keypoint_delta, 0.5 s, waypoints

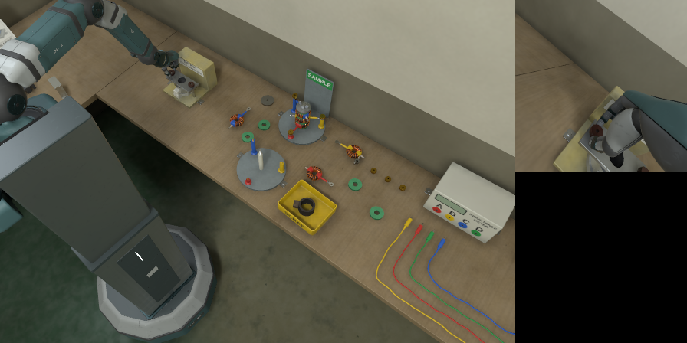R -409 1190 1224, -12 99 7, 54 0 84, 10, tips 13 29 124, 15 63 126, 6 45 63. Base. Camera 1279, -4 85 52, 100 5 0

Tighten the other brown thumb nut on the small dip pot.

R515508472471485563469485538t506517495i503481494m500500500 B500500500
